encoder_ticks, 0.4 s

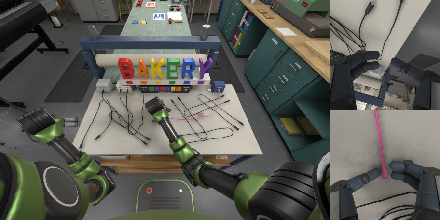R joints -35 18 96 -25 -81 -137, 548 55 -1, 2 7 -100, -98 18 -1, 17, tips 0 -17 128, 12 17 130, -12 18 131. L joints 43 7 134 -11 -104 -120, 424 488 132, 49 -12 -87, -10 98 -19, 21, tips 0 20 130, 12 -18 131, -12 -18 131. Torso joints 542. Base. Head 0 55. Camera 103 2 718, 57 0 -82, 0 -100 0
1655,2249,3140,1764,1124,486,17,0,-17,128,12,17,130,-12,18,131,2534,2129,3571,1921,867,678,21,0,20,130,12,-18,131,-12,-18,131,542,0,0,2048,2047,2674

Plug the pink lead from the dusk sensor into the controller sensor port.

1656,2247,3133,1767,1128,488,9,0,-13,130,12,12,131,-12,12,131,2533,2131,3571,1921,866,678,21,0,20,130,12,-18,131,-12,-19,131,542,0,0,2048,2048,2674
